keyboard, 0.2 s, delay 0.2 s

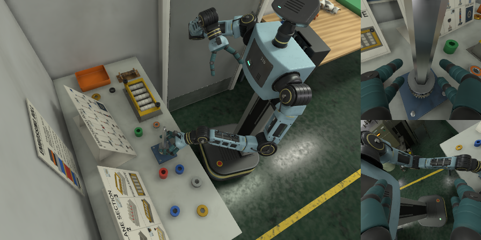R 252 681 737, 44 63 -64, -89 41 -20, 112, tips 19 -66 131, 19 66 131, -19 66 131, -19 -66 131. L -15 1039 524, -84 54 0, 0 0 100, 62, tips 19 39 131, 19 -39 131, -19 -39 131, -19 39 131. Base. Camera 1893, 6 83 55, 100 -7 0

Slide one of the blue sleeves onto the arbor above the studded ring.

L> d32 s11 q2
